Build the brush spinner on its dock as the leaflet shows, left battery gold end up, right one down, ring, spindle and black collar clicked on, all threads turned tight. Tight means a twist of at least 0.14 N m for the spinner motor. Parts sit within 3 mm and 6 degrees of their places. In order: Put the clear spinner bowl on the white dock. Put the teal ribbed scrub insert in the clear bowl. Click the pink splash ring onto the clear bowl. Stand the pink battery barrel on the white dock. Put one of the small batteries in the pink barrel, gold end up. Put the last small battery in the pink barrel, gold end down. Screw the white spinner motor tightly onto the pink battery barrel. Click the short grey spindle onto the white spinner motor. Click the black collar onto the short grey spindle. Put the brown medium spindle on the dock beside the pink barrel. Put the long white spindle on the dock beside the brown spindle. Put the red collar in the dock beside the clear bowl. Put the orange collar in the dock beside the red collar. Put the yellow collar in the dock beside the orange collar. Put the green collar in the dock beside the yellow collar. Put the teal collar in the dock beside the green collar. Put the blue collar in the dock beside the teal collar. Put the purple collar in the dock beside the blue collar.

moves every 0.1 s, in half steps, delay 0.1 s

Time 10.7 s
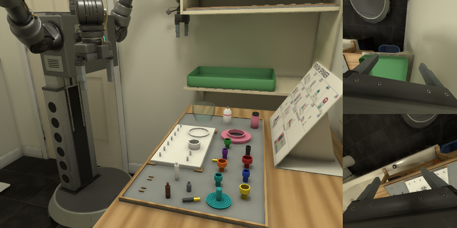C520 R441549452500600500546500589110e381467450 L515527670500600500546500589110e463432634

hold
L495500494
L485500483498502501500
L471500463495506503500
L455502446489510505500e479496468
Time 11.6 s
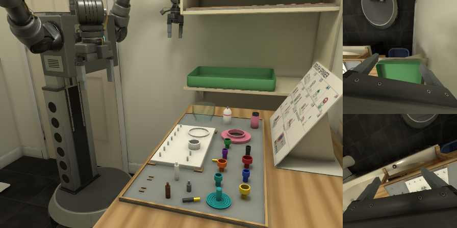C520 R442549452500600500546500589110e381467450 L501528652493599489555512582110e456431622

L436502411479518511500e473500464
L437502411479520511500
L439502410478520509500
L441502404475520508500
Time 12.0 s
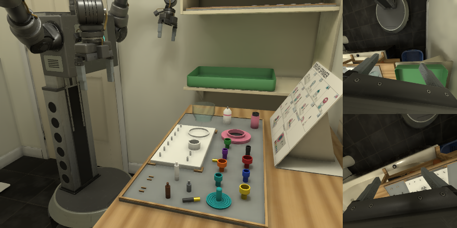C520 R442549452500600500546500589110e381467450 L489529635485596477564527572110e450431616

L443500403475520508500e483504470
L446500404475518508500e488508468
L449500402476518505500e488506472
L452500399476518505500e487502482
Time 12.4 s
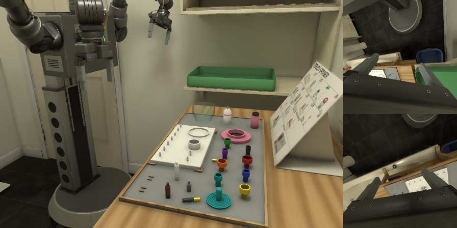C520 R441549452500600500546500589110e381467450 L478529616477591465571540558110e447432610

L453498401476516505500e484498490
L454500402476516505500e485500492
L458498407478514504500e483498497
L462500414481512503500e485496501
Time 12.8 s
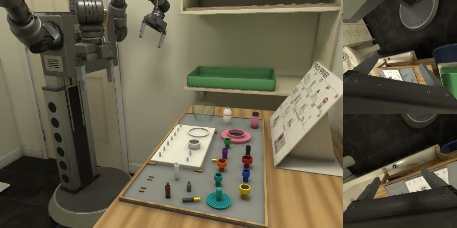C520 R441549452500600500546500589110e381467450 L469529596470584455575550543110e444432607

L470500430485508501500e487496497
L478500451489504501500e492496502
L488498472e496496506
hold
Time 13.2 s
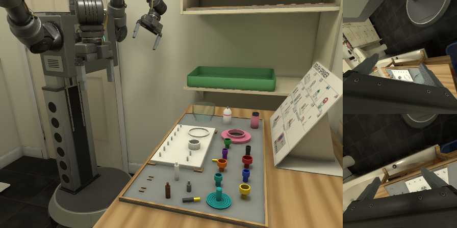C520 R441549452500600500546500589110e381467450 L464529585468580450576553536110e441431607

hold
hold
hold
B500500499
L500500500500502500500 B500500493
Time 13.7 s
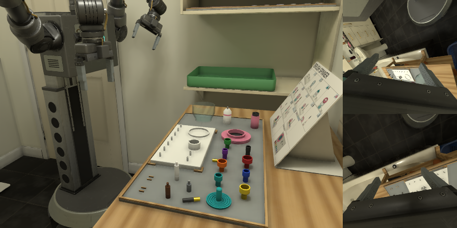C520 R441549452500600500546500589110e381467450 L464529585468580450576553536110e441431608

B500500482
B500500469
R496500497 B500500457
B500500446
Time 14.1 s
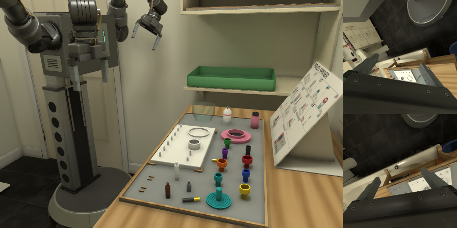C520 R433549448500600500551500586110e369467450 L464529580464580452579554531110e442431602

R495500498 L496500497 B500500437
B500500430
B500500425
L500498500 B500500420
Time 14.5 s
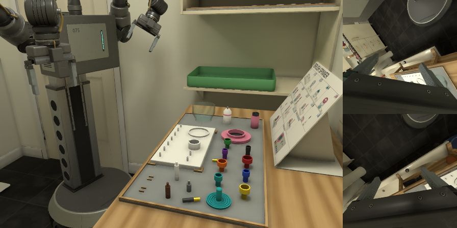C520 R404549440500600500566500575110e341467454 L459529563456580459583554516110e442431589

B500500419
B500500418
R498498501 B500500421
B500500426
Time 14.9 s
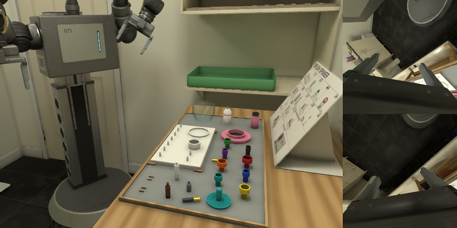C520 R367549437500600500582500558110e309467466 L449529544448580471584553496110e439431573

B500500433
R503500501 B500500440
B500500450
B500500460
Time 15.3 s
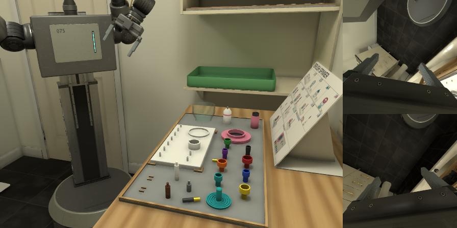C520 R337549441500600500591500541110e287467479 L438529531443580481582553480110e434431562

R503500501 B500500473
R504498500 L504500503 B500500485
R506498499 B503500496
B510500500
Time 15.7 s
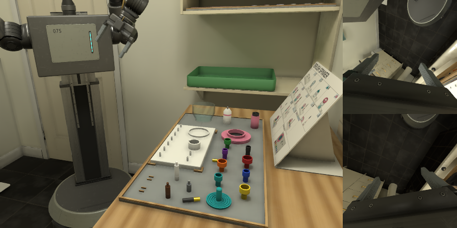C520 R327549444500600500594500535110e281467484 L434529527442580485581553475110e432431559

B522500501
B534500500
B545500500
B553500500
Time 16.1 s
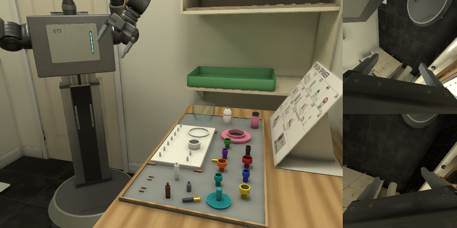C520 R331548435500600500594500535110e286467472 L437528518442580485581553475110e437431547

B560500500
B566500500
B569500500
B570500500
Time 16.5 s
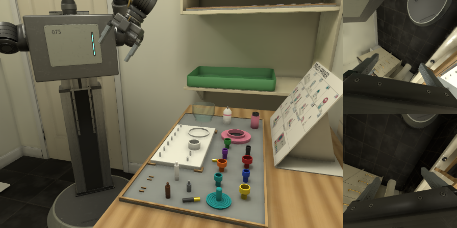C520 R340548411500600500594500535110e295467447 L446529494442580485581553475110e446431522

B567500500
B564500500
B558500500
B550500500
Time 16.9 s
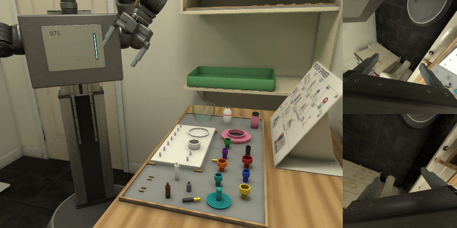C520 R350549384500600500594500535110e305467422 L456529468442580485581554475110e456431497

B540500500
R498498505 B529500500
B518500500
B507500501
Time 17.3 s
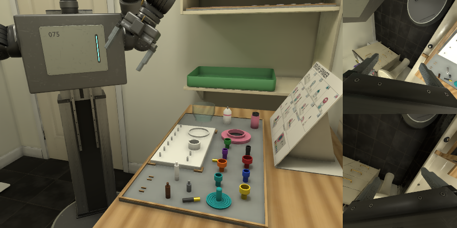C520 R355549370500600500594500535110e309467409 L462529453442580485581554475110e460431485

B501500506
B499500514
B500500523
R505500497 L504502498 B500500532
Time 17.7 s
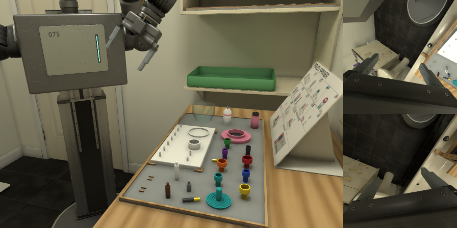C520 R359548369500600500593500537110e313467406 L463529455443580483581553477110e461431487

B500500540
L503500501 B500500548
R501498502 B500500556
L502500504 B500500562
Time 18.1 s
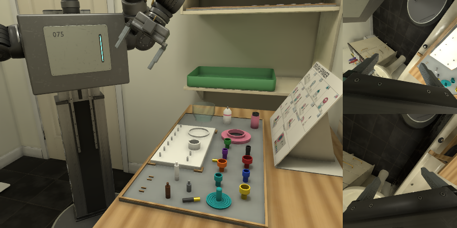C520 R378549364500600500588500548110e329467395 L471529462445580477583553487110e466431495

R503500501 L503500501500498500500 B500500568
B500500572
R503500501 L501500502 B500500577
L499500503 B500500582
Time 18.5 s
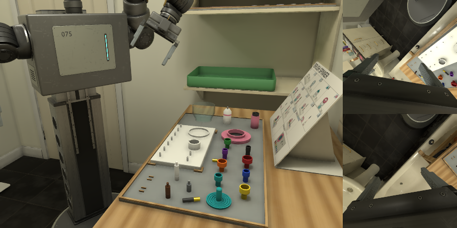C520 R410549362500600500576500565110e357467383 L482529477451580466584553504110e469431509

B500500584
B500500586
B500500587
B500500587
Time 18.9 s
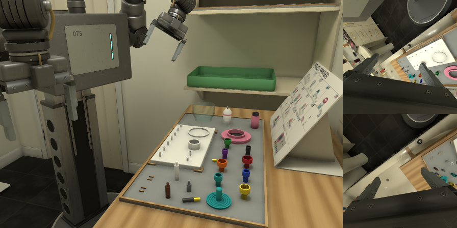C520 R448549369500600500558500581110e393467376 L490529498461580455581553525110e470431526

B500500584
B500500583
B500500581
B500500576
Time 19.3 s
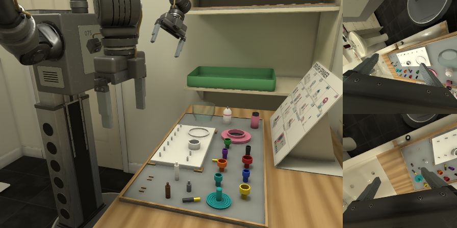C520 R484549385500600500537500593110e427467378 L493529520473580447572553544110e467431542

B500500571
B500500565
B500500559
B500500552
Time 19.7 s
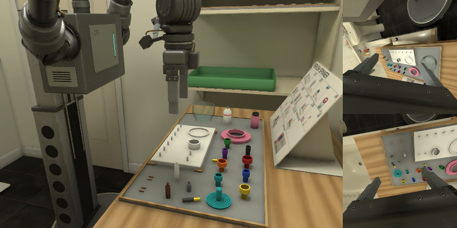C520 R509549404500600500517500598110e454467386 L491529538484580442562553557110e462431554

R499500498 B500500545
L499500498 B500500537
R496500497 B500500528
B500500520
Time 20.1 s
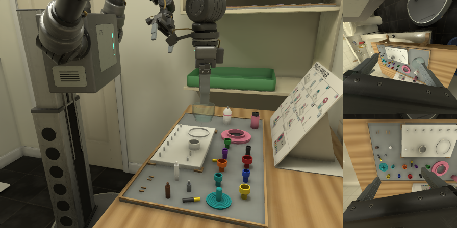C520 R523549418500600500505500600110e469467392 L488529549491580441555553564110e458431560

B500500511
R499500498 L501500497
R499500498
hold
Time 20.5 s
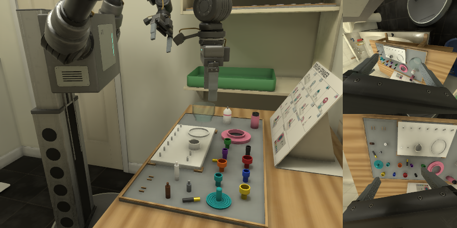C520 R525549421500600500502500600110e471467393 L488529551493580441553553566110e457431561

hold
hold
hold
R502506517499490498500
